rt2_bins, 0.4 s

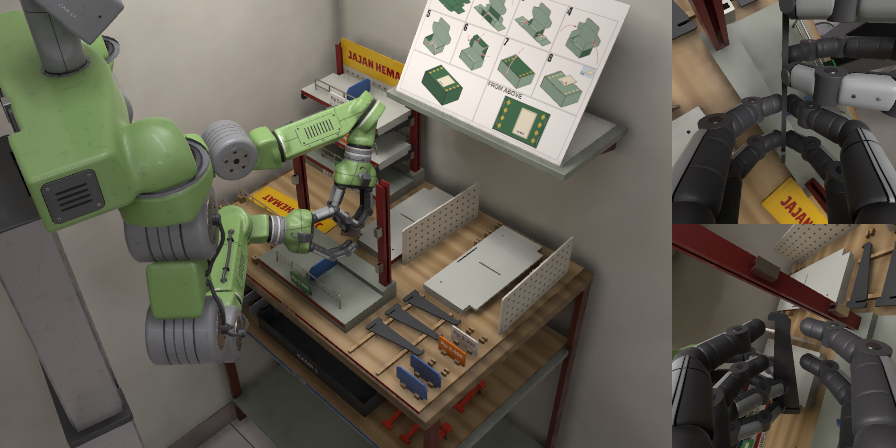R 488 32 1031, 91 -30 -30, -40 -40 -82, 28, tips 18 -23 146, 18 22 146, -18 22 146, -18 -22 146. L 515 91 1003, -38 -26 -89, -89 35 28, 0, tips 19 6 146, 18 -7 146, -18 -7 146, -18 7 146. Base. Camera -83 -1019 2062, 35 68 -64, 86 -50 -6

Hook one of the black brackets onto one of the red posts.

0 96 121 128 136 155 129 194 127 129 128 128 128 128 128 128 128 128 128 128 128 128 128 128 128 128 255 128 128 128 128 128 128 128 128 128 128 128 128 128 128 128
